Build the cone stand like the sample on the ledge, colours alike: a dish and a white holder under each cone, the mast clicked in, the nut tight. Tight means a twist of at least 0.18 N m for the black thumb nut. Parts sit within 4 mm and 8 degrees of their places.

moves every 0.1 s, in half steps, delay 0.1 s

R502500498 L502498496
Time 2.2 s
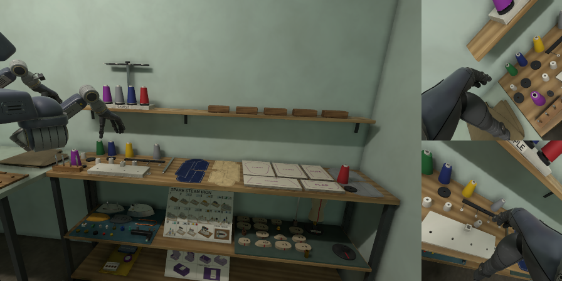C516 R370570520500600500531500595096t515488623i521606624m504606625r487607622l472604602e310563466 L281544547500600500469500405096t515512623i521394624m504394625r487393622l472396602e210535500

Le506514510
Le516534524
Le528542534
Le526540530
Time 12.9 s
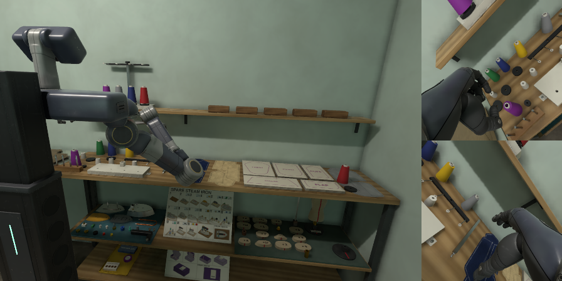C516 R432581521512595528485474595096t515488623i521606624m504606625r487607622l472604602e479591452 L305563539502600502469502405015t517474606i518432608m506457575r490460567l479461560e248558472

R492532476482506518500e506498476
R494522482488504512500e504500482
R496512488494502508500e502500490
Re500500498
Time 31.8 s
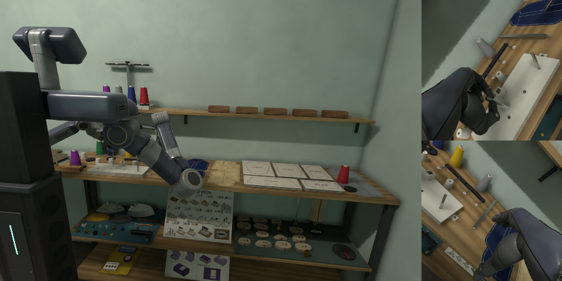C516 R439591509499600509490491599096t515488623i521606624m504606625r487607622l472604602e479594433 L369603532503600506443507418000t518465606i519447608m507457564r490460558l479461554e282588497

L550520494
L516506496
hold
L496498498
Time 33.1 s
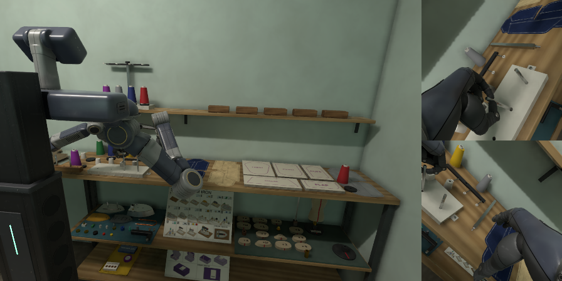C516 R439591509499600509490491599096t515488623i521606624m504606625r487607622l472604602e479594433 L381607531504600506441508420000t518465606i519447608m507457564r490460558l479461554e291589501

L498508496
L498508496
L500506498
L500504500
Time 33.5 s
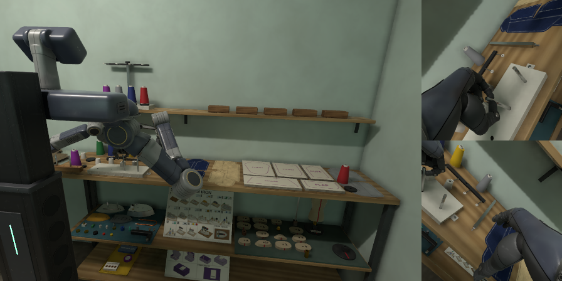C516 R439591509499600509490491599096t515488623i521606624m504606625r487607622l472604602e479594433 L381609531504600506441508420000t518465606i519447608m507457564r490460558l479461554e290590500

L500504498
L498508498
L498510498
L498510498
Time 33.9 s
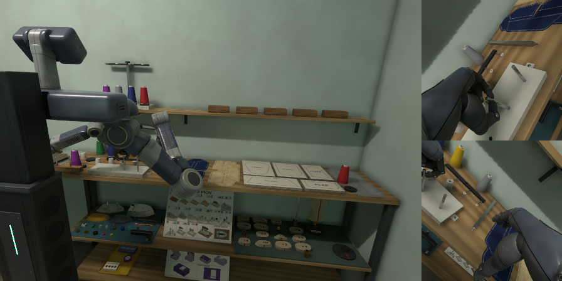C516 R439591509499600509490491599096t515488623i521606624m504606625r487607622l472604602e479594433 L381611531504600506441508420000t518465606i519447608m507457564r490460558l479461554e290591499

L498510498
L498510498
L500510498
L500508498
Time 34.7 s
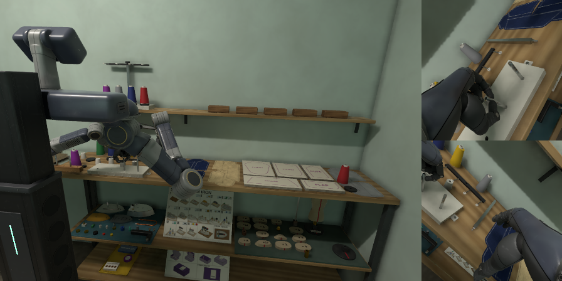C516 R439591509499600509490491599096t515488623i521606624m504606625r487607622l472604602e479594433 L381614531504600506441508420000t518465606i519447608m507457564r490460558l479461554e290593497

Lt500502500i500499500
L498494498t500503500i500497500
L494468496t500504501i499496500
L484442494t500507502i499490500m500500502r500500502l500500501e496470522
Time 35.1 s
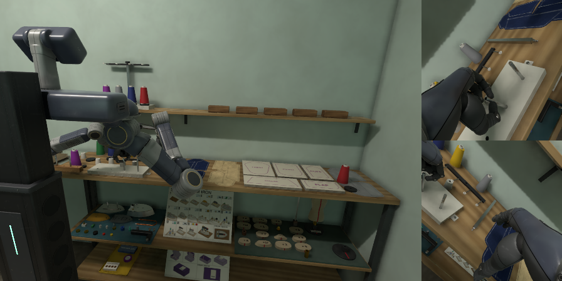C516 R439591509499600509490491599096t515488623i521606624m504606625r487607622l472604602e479594433 L381614531504600506441507420001t518467606i519445608m507457564r490460558l479461554e290593497

L456442496502498500500t499508500i498488500m500500506l500500503
L424456501500494500500t499504499m500500506r500499504
L404472503500494500500m500500506r500500504
L396484503500494500500m500500504r500500504l500500502e428504441
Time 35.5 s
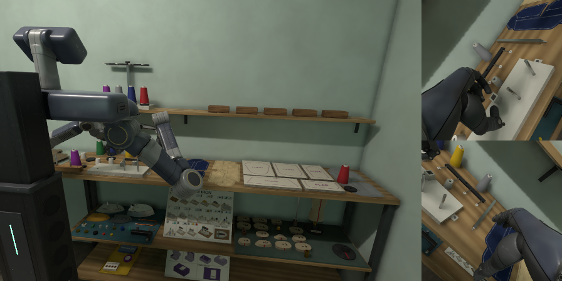C516 R439591509499600509490491599096t515488623i521606624m504606625r487607622l472604602e479594433 L369602531504600507443508418015t517475606i517433608m507457570r490459561l479462556e284589498

L396492503500494500500m500500503r500500504e431506429
L396496505500494500500r500500502l500500502e439508421
L396498505500494500500m500500501r500500502
L396500505500494502500
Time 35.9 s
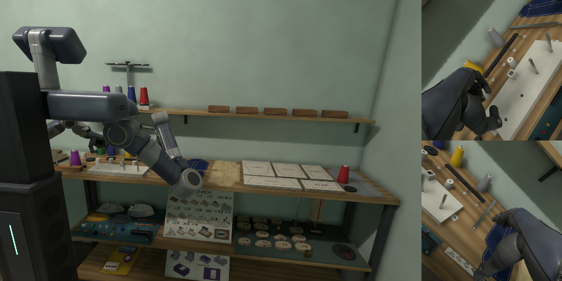C516 R439591509499600509490491599096t515488623i521606624m504606625r487607622l472604602e479594433 L346600532504600507447508416015t517474606i517432608m507457573r490460565l479462558e269591482

L396502505500494502500l500499501
L396506505498494500500e471504420
L396508505498492500500
L396510507500492500500
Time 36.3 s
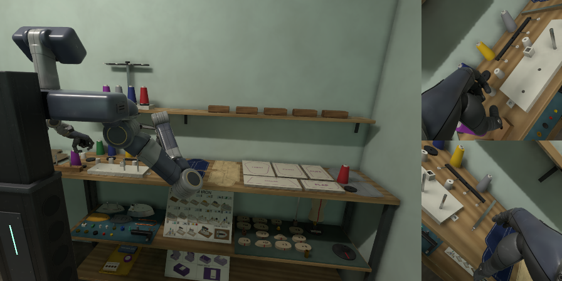C516 R439591509499600509490491599096t515488623i521606624m504606625r487607622l472604602e479594433 L323601534504600507451508413015t517474606i517432608m507457574r490460566l478461559e261593463

L400520507500494500500
L410526505500494502500
L444518502e498502468
hold
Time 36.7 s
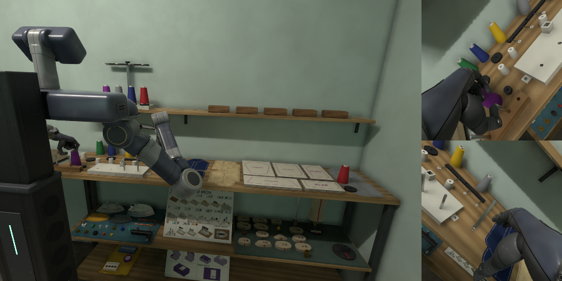C516 R439591509499600509490491599096t515488623i521606624m504606625r487607622l472604602e479594433 L305605535503600507455508411015t517474606i517432608m507457574r490460566l478461559e261596449

hold
hold
hold
hold
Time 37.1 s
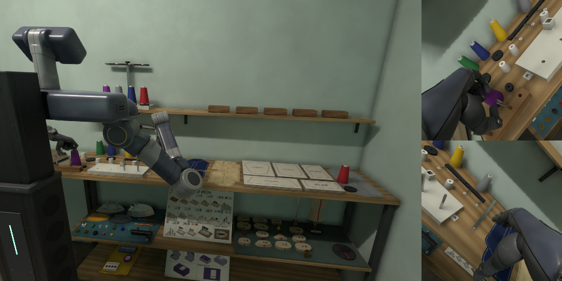C516 R439591509499600509490491599096t515488623i521606624m504606625r487607622l472604602e479594433 L302606535503600507455507411015t517474606i517432608m507457574r490460566l478461559e260595448

L502498498
hold
hold
hold
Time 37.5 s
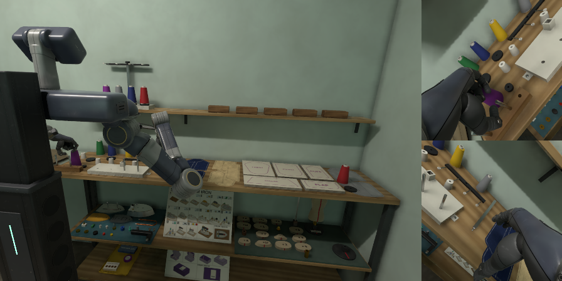C516 R439591509499600509490491599096t515488623i521606624m504606625r487607622l472604602e479594433 L303606535503600507455507411015t517474606i517432608m507457574r490460566l478461559e260595448

L502520498500500498500t501495500i501505500
L502538498
L502536500i501505500
L502524500t500498500i500505500
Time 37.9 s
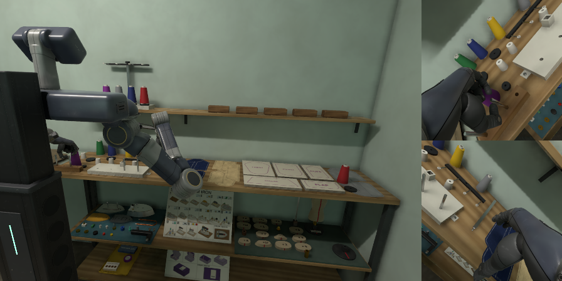C516 R439591509499600509490491599096t515488623i521606624m504606625r487607622l472604602e479594433 L303611535504600507455508411009t518470606i518436608m507457574r490460566l478461559e262598446

L502512498i500505500
Lt500499500i501505500
Lt500497500i501505500
Lt500496500i501505500
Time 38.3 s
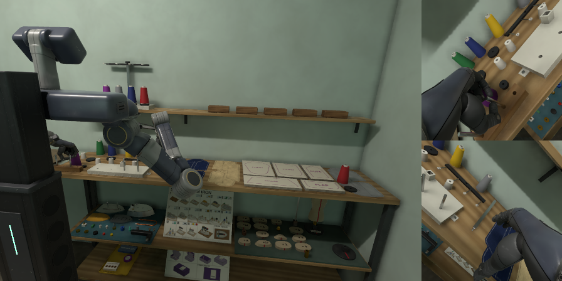C516 R439591509499600509490491599096t515488623i521606624m504606625r487607622l472604602e479594433 L303614535504600507456508411004t518468606i519442608m507457574r490460566l478461559e264599445

Lt500496500i500505500
Lt500497500i500505499
Lt500500499i500502498
Lt500498498i501503497m500500499r500500498l500500499
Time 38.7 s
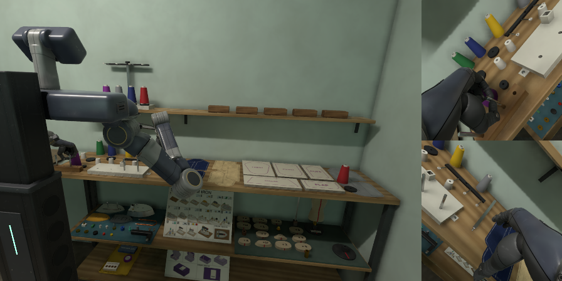C516 R439591509499600509490491599096t515488623i521606624m504606625r487607622l472604602e479594433 L303614535504600507456508411000t518465607i519446609m507457574r490460566l478461559e264599445

Lt501495497i501505497m500500497r500500497l501500497
Li501505497
Lt501494498i501506498m500500497r500500497
Li501506497m500500497r500500497l501500498
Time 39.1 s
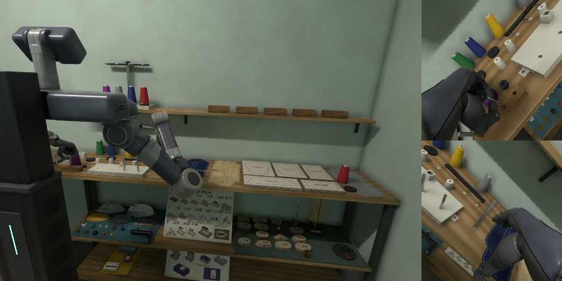C516 R439591509499600509490491599096t515488623i521606624m504606625r487607622l472604602e479594433 L303614535504600507455508411000t518465606i519446607m507457571r490460563l479461557e264599445

Lm500500497l500500498
Lm500500497r500500497l500500498
Lm500500497l500500498
Lm500500497r500500497l500499498
hold
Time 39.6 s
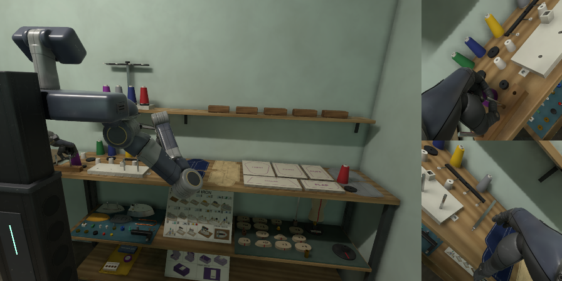C516 R439591509499600509490491599096t515488623i521606624m504606625r487607622l472604602e479594433 L303614535504600507455508411000t518465606i519447608m507457567r491460560l479461554e264599445

Lm500500498r499499498l501501500
hold
hold
Ll501501501
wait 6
L500476498
L502454498
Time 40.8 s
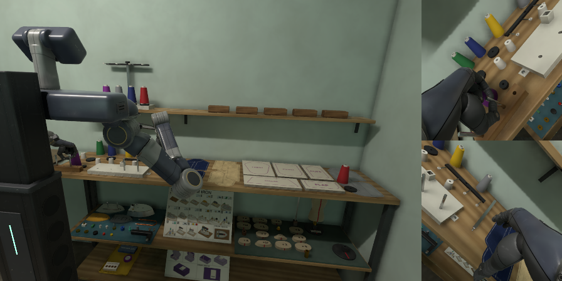C516 R439591509499600509490491599096t515488623i521606624m504606625r487607622l472604602e479594433 L303614535504600507455508411000t518465606i519447608m507457564r490459558l479462554e264599445

L512444498
L528446498500504500500e476468538
L560458497500506500500e484474550
L588474495500506500500e495484560
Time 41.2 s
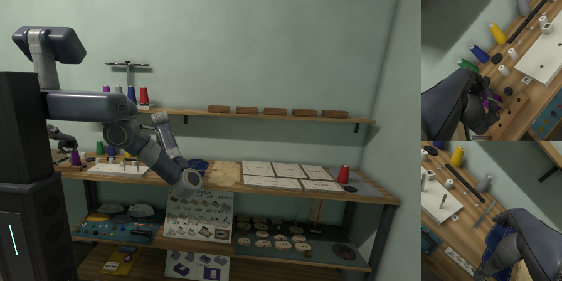C516 R439591509499600509490491599096t515488623i521606624m504606625r487607622l472604602e479594433 L306603535504600507454508411000t518465606i519447608m507457564r490459558l479462554e259594451

L600488495500508500500e507492566
L602498495500510500500e515494568
L602504495500508498500e523498570
L602508495500508498500e531500572
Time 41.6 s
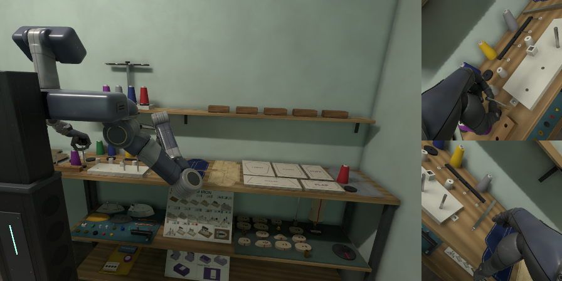C516 R439591509499600509490491599096t515488623i521606624m504606625r487607622l472604602e479594433 L327600534504600506449507414000t518465606i519447608m507457564r490459558l479462554e261591466

L602512495502508500500e537500570
L600516495502508500500e543500566
L596526493500508500500e550506558
L586532493500508500500e548512544
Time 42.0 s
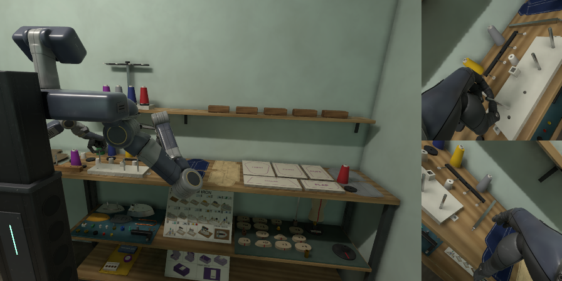C516 R439591509499600509490491599096t515488623i521606624m504606625r487607622l472604602e479594433 L349603534504600507444508417000t518465606i519447608m507457564r490459558l479462554e269591481

L552522496e530510524
hold
hold
L496498498
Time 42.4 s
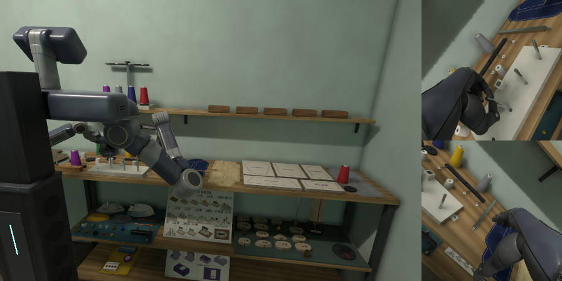C516 R439591509499600509490491599096t515488623i521606624m504606625r487607622l472604602e479594433 L361607533504600506441507419000t518465606i519447608m507457564r490459558l479462554e276592488

hold
hold
hold
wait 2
L498502498
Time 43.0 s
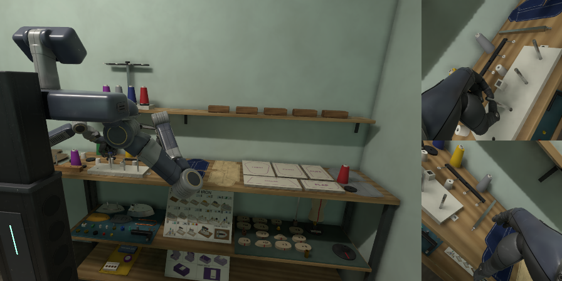C516 R439591509499600509490491599096t515488623i521606624m504606625r487607622l472604602e479594433 L361607533505600506441508419000t518465606i519447608m507457564r490459558l479462554e275592488

L498506498496500500500
L498508498
L500506498
L500504496
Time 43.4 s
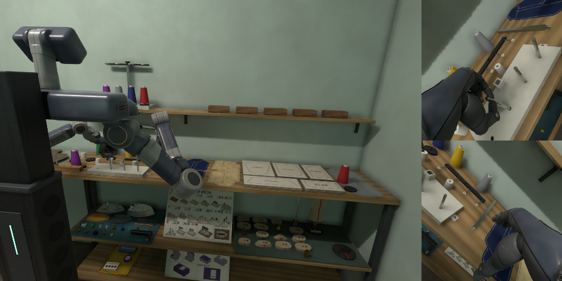C516 R439591509499600509490491599096t515488623i521606624m504606625r487607622l472604602e479594433 L361609533505600504441506419000t518465606i519447608m507457564r490459558l479462554e276593487

L500504496
L498506498
L498508500
L500510498
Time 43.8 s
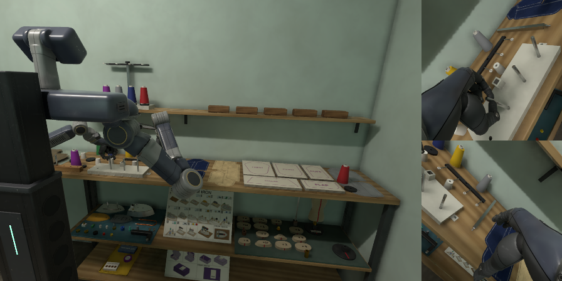C516 R439591509499600509490491599096t515488623i521606624m504606625r487607622l472604602e479594433 L361610533505600504441506419000t518465606i519447608m507457564r490459558l479462554e276593486

L500510498
L498510498
L498510498
L500510498
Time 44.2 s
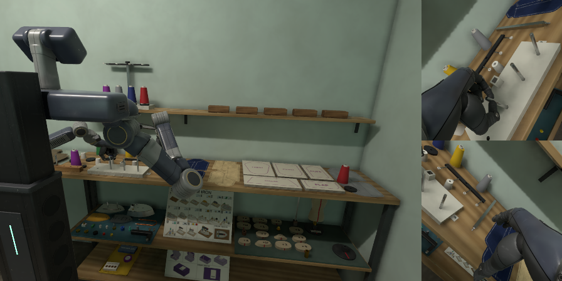C516 R439591509499600509490491599096t515488623i521606624m504606625r487607622l472604602e479594433 L361612533505600504441506419000t518465606i519447608m507457564r490459558l479462554e276595485

L500508498
hold
hold
Lt501496499i501504498l500500501
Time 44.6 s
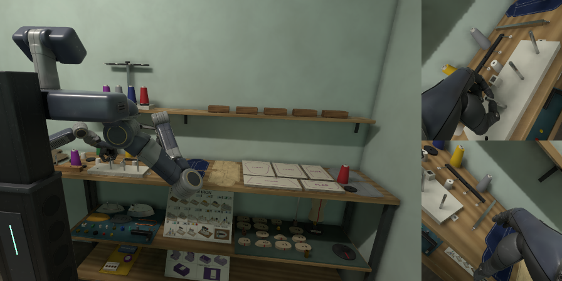C516 R439591509499600509490491599096t515488623i521606624m504606625r487607622l472604602e479594433 L361614533505600505441506419000t518465606i519447608m507457564r490459558l479462554e276596484

L498504500t500499499i500501499l500500501
L498502500t500501500i500499500l501500500
L498494498t500503500i500498500l501500500
L496468496t500504500i500497500
L486442496500498500500t500505502i499495500m500500501r500500501e492468528
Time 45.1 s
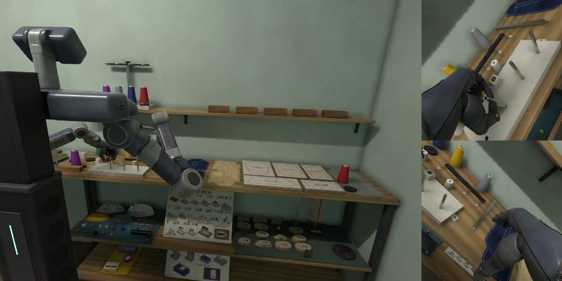C516 R439591509499600509490491599096t515488623i521606624m504606625r487607622l472604602e479594433 L361614533504600504441506419000t518466606i519445608m507457564r490459558l479462554e276595484

L456442498500494500500t499509502i498487500m500500505r500500503l500500503
L424456499500490500500t499505501m500500506
L404472499500488500500t500503499m500500506
L398484501500488500500m499500505r500500502l500500502e453500432
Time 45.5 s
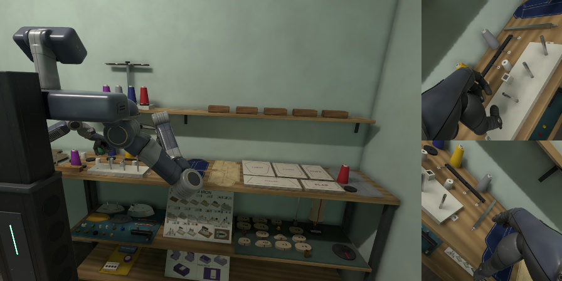C516 R439591509499600509490491599096t515488623i521606624m504606625r487607622l472604602e479594433 L352603533504600505445506417014t517475608i517434608m507457568r490459560l479462556e271591484

L396492503500488500500m499500504r500500502e459502426
L396496503502488500500e469506422
L396498503502488500500r500500502l501499501e477508424
L396500503500488502500r500500502e483506430
